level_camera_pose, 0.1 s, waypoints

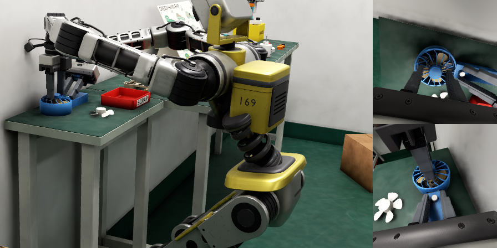R -347 459 1790, -28 60 -75, -94 -1 34, 23. L -369 437 1721, 0 100 0, 33 0 94, 46. Base. Camera 1300, 2 29 96, 100 -6 0
R413615698472560425406499534023 L408609680500600500533500594046 B500500500

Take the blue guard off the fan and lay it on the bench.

R414622698475564428406500533023 L407610681500600500534500594046
